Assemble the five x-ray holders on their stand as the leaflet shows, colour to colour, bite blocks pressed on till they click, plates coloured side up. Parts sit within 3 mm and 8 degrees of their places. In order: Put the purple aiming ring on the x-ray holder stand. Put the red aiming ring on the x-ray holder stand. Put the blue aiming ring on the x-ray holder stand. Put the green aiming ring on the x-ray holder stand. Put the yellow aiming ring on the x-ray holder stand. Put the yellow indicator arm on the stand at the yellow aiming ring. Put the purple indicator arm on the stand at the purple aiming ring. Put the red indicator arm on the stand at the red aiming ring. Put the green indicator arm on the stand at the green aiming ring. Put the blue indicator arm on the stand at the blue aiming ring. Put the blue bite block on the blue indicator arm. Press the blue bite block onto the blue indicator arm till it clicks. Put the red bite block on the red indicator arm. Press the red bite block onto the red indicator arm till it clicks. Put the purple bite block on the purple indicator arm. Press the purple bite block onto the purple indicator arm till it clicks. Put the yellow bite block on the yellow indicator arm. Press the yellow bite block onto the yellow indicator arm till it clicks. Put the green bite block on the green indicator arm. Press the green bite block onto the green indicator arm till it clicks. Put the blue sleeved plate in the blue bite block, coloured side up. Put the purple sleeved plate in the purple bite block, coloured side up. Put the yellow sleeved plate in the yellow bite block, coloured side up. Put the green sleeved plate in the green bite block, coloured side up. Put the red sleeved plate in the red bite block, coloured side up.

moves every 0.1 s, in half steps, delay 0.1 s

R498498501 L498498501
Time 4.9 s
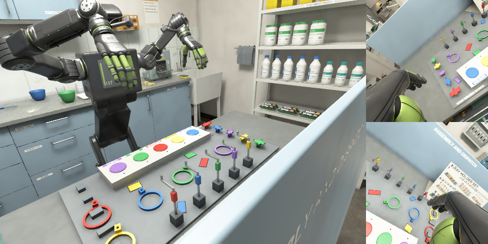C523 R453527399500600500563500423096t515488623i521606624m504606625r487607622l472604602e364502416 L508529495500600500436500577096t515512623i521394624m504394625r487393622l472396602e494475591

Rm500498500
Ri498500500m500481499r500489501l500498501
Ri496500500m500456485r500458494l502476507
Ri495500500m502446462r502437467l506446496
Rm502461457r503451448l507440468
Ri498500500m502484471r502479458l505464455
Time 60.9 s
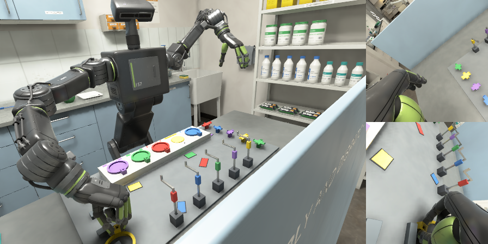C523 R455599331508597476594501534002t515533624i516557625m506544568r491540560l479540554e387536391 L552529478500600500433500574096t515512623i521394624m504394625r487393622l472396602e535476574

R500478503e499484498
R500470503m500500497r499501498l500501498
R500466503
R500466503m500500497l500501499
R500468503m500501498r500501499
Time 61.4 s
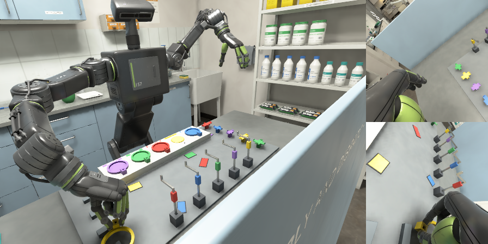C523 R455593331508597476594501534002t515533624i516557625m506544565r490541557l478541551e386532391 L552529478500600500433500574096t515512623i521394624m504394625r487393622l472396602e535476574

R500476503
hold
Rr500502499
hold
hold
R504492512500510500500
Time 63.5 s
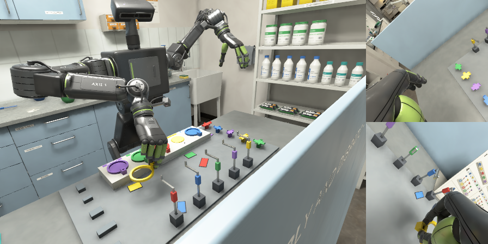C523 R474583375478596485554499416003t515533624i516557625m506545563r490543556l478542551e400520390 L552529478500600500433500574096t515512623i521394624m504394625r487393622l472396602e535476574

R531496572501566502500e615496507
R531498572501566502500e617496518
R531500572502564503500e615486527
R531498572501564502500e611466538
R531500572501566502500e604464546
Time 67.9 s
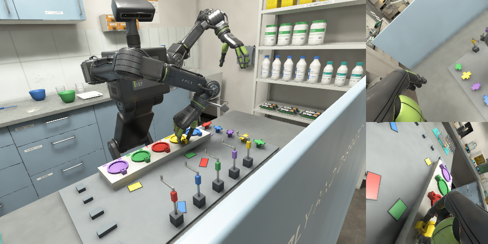C523 R495591423480596521425499434014t515527624i515567625m506544570r490541563l478539556e456516413 L552529478500600500433500574096t515512623i521394624m504394625r487393622l472396602e535475574

Rm500500502r500500502l501500502
Rm500500502r500500502l501499502
R497494500t500499500i500501500m500500502l500500502
R500476497500498500500m500500502r500499501l500500501
R507456492500492500500m500500502
R519450488500472500500
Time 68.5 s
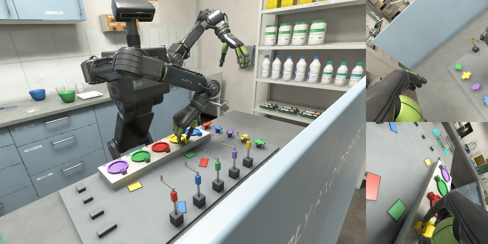C523 R495588422480596520426498433015t515526624i515568625m506543573r490540566l478539559e456513413 L552529478500600500433500574096t515512623i521394624m504394625r487393622l472396602e535475574

R531454484501450502500i500499500
R537462482502434503500
R541470481501426504500e505488509
R541476481500424503500
R539478482500424503500
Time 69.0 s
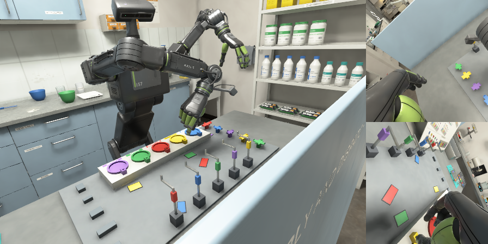C523 R505578417469595508471498404014t515526624i515568625m506543574r490540566l479539559e457508416 L552529478500600500433500574096t515512623i521394624m504394625r487393622l472396602e535475574

R538478481501424504500
R538480481501422504500
R538482481500422503500e479476489
R538482483498422501500e473474485
R537482482498422501500e468482479
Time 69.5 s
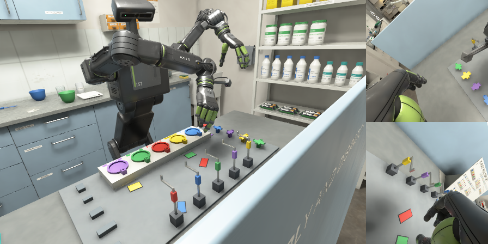C523 R516573411468593484541499409014t515526624i515568625m506543574r490540566l479539559e453502413 L552529478500600500433500574096t515512623i521394624m504394625r487393622l472396602e535475574

R537482482498422501500e463486475
R535484480497422502500
R535484480497422502500
R533484480498424501500
R533484480497424500500e460510471
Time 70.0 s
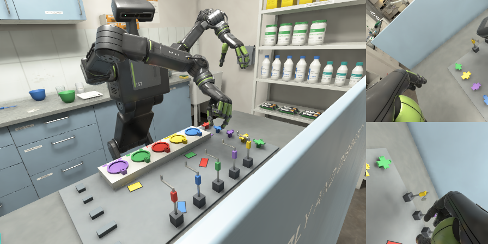C523 R527569405484592464591500459014t515526624i515568625m506543574r490540566l479539559e442501406 L552529478500600500433500574096t515512623i521394624m504394625r487393622l472396602e535475574

R534486479497422500500e464514473
R533488477497424500500e470524475
R530490477499430498500e481530479
R527494479499438498500
R527494482498442497500
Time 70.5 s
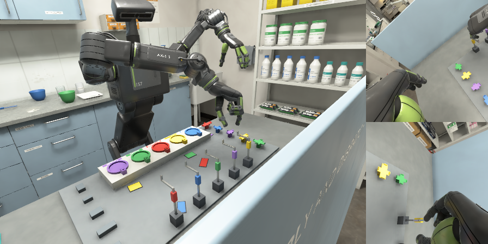C523 R538566399510591459597501526014t515526624i515568625m506543574r490540566l479539559e436507400 L552529478500600500433500574096t515512623i521394624m504394625r487393622l472396602e535475574

R525500483498440497500e507580487
R522508483498444497500e521592494
R513526485499460498500e520580503
R507532492499478498500e514554505
R500522497
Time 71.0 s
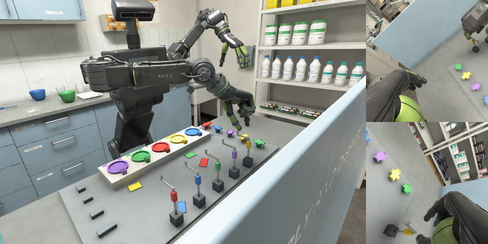C523 R545570395529590467576500565014t515526624i515568625m506543574r490540566l479539559e440525399 L552529478500600500433500574096t515512623i521394624m504394625r487393622l472396602e535475574

hold
hold
hold
R501512494501498502500
R505526486
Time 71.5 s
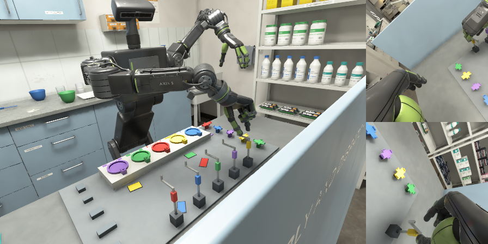C523 R545572395530590467575500567014t515526624i515568625m506543574r490540566l479539559e441527400 L552529478500600500433500574096t515512623i521394624m504394625r487393622l472396602e535475574

R507532487501500502500
R507528487501500502500
R505522491
R502518493
R502514496
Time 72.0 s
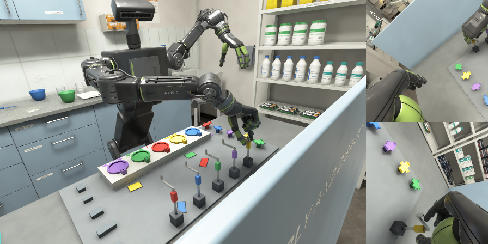C523 R548580392528591468574501567014t515526624i515568625m506543574r490540566l479539559e444532402 L552529478500600500433500574096t515512623i521394624m504394625r487393622l472396602e535475574

R500508497
R499504498
hold
hold
hold
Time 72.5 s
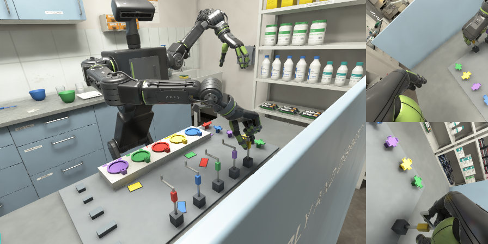C523 R548582391528590468574501567014t515526624i515568625m506543574r490540566l479539559e445533403 L552529478500600500433500574096t515512623i521394624m504394625r487393622l472396602e535475574

hold
Rt500504500i500495500
hold
Rt500504500i500495500
Rt500503500i500495500
Rt500503500i500495500
Rt500503500i501494500
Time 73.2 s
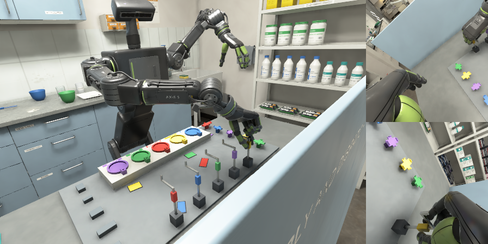C523 R548582391528590468574501567005t515531624i516560626m506543574r490540566l479539559e445533403 L552529478500600500433500574096t515512623i521394624m504394625r487393622l472396602e535475574

Rt500503500i501494500
Rt500504500i501494500
Rt500503499i500496498
Rt501508497i502491496m500500497r500501498l500500498
Rt501514495i502486494r500500497l501500497
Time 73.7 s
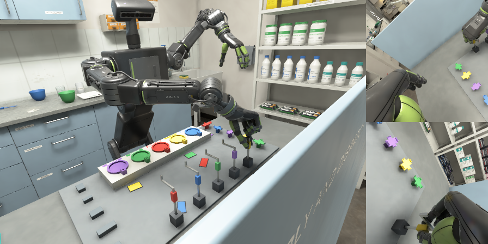C523 R548582391528590468574501567002t515533624i516556626m506543574r490540565l479539559e445533403 L552529478500600500433500574096t515512623i521394624m504394625r487393622l472396602e535475574

Rm500500497r500500497
Rm500500497r500500497l501501497
Rm500500497r500500497
Rm500500497r500500497l500500498
Rm500500497r500500497l500500498
hold
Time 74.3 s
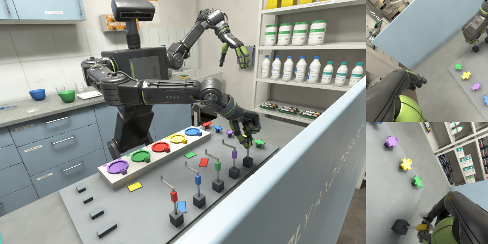C523 R548582391528591468574501567001t515534624i516555625m506544568r491540560l479540554e445533403 L552529478500600500433500574096t515512623i521394624m504394625r487393622l472396602e535475574

R497496500m500500497r500501497l500501498
R497492500
R497486500m500500497
R497472500m500501498r499501499l500501499
R497460500
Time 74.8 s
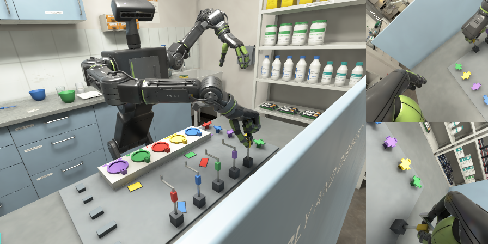C523 R548579391528591468574501567001t515534624i516555625m507544564r490541557l478541552e445532403 L552529478500600500433500574096t515512623i521394624m504394625r487393622l472396602e535475574

R496450501
R491446505r500502499e494468495
R466448519e466464479
R437454536e433466463
R412468550e410468459
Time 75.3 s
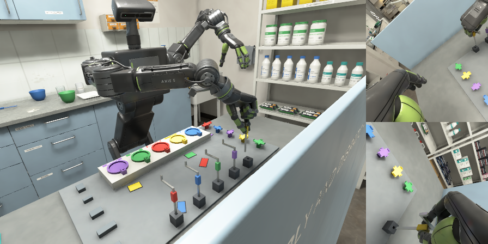C523 R542566395528590468574501567001t515534624i516555625m507545563r490543556l478542551e437523398 L552529478500600500433500574096t515512623i521394624m504394625r487393622l472396602e535475574

R400482560
R395490564
R395492564
R395498564
R398498564t502513496e416488489
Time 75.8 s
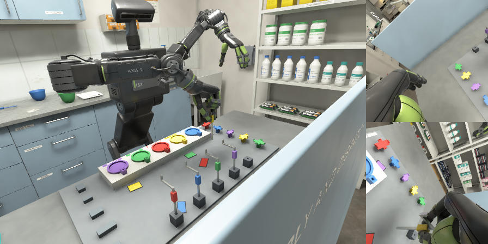C523 R515564411529590468574500567001t515534624i516555625m507545563r490543556l478542551e412518390 L552529478500600500433500574096t515512623i521394624m504394625r487393622l472396602e534476574

R406500558e425488495
R415502550503500500500e437490501
R435508540e453502501
R460506526
R478506514
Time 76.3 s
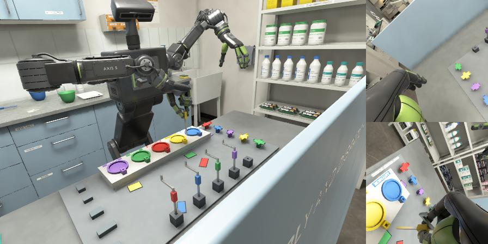C523 R496565423529590469574499567001t515534624i516555625m507545563r490543556l478542551e397517390 L552529478500600500433500574096t515512623i521394624m504394625r487393622l472396602e535476574

hold
hold
hold
hold
hold
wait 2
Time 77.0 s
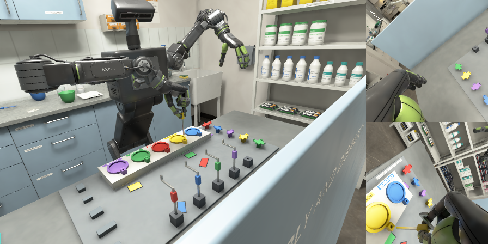C523 R495565423529591469574500567001t515534624i516555625m507545563r490543556l478542551e396517390 L552529478500600500433500574096t515512623i521394624m504394625r487393622l472396602e535476574

hold
R500500503500502500500
R500504503501502502500
R500506503502502503500
R500508500
R500508500501502502500
R500508500501502502500
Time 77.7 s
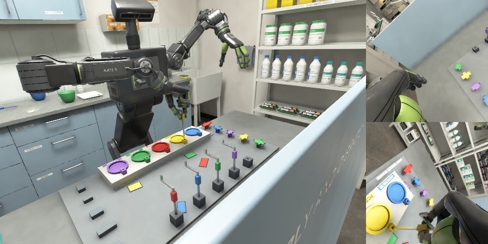C523 R495567423527591470575500566001t515534624i516555625m507545563r490543556l478542551e397518390 L552529478500600500433500574096t515512623i521394624m504394625r487393622l472396602e535476574

R498508501t503514496
R498508501
R498508501
R498510501
R498510501
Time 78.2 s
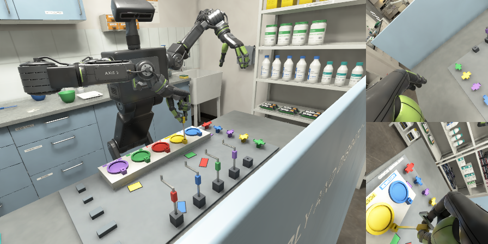C523 R496570423526592470576500565001t516534624i516556625m507545563r490543556l478542551e398519390 L552529478500600500433500574096t515512623i521394624m504394625r487393622l472396602e535476574

R498508501
R498508501
R497510502
R497510502
R496508501
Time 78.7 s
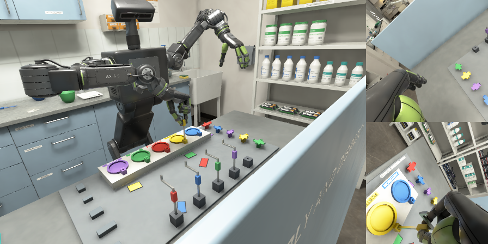C523 R496573424526592470576500565001t516534624i516556626m507545563r490543556l478542551e398521390 L552529478500600500433500574096t515512623i521394624m504394625r487393622l472396602e535476574

R497508500
R497510500
R498510501
R498510501
R498508501
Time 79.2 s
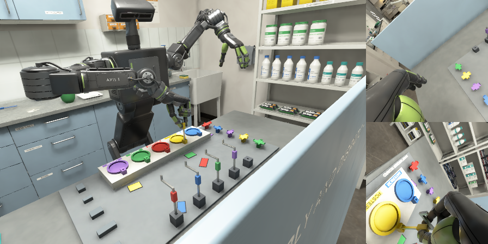C523 R495576423526592470576500565001t516534624i516556626m507545563r490543556l478542551e398522389 L552529478500600500433500574096t515512623i521394624m504394625r487393622l472396602e535476574

R498508501
R498508501
R498510501
R498510501
R498510501
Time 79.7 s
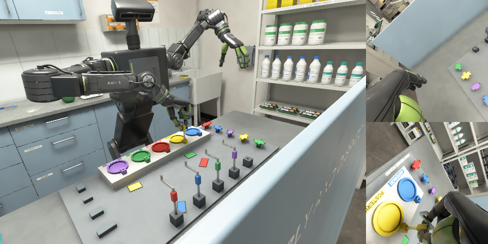C523 R496579423526592470576500565001t516534624i516556626m507545563r490543556l478542551e398524389 L552529478500600500433500574096t515512623i521394624m504394625r487393622l472396602e535476574

R497506500
hold
R497500502
hold
hold
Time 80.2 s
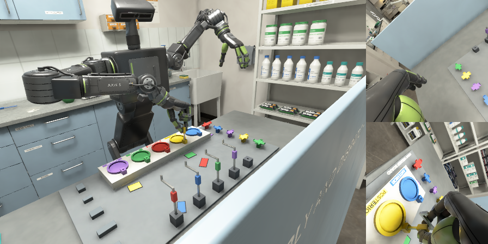C523 R495580423526592470576500565001t516534624i516556626m507545563r490543556l478542551e398525389 L552529478500600500433500574096t515512623i521394624m504394625r487393622l472396602e535476574

hold
Rt501507498i501493498
Rt501500500i500499500
Rt500498500i500502500
Rt500496500i499504499
Rt500493500i499509499m500500502r500499502l500499501
Ri499509500m500499505r500496503l501497503
Rt500498500i500505500m500499503r500499505l501498505
